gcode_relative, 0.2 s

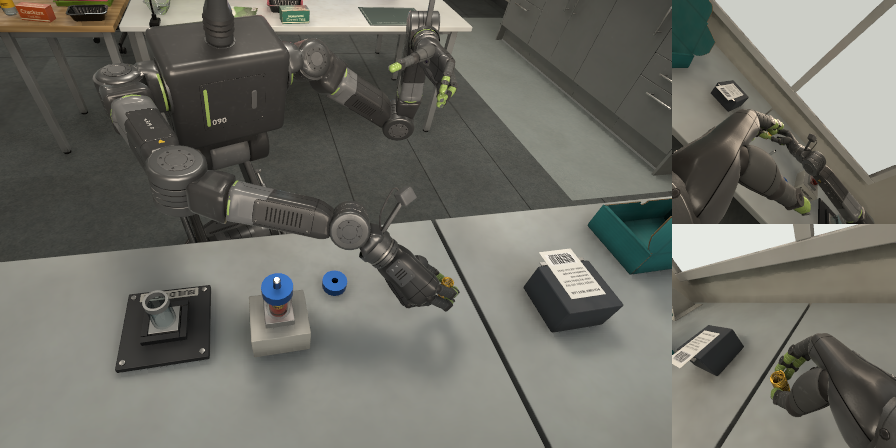R 727 174 79, 11 77 -63, 99 -15 0, 18, tips 15 30 124, 23 64 125, 6 63 125, -10 41 59, -21 41 54. L 410 297 313, 36 -92 -16, -92 -38 8, 96, tips 15 12 123, 21 -106 124, 4 -106 125, -13 -107 122, -28 -104 102. Camera 961 -248 668, -57 39 -72, 50 86 7

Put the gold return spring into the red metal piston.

T1 G91 G1 X-20.3 Y-8.8 Z26.5 A-1.0 B0.1 C6.1 S3.3
T2 G91 G1 X0.3 Y0.3 Z-0.2
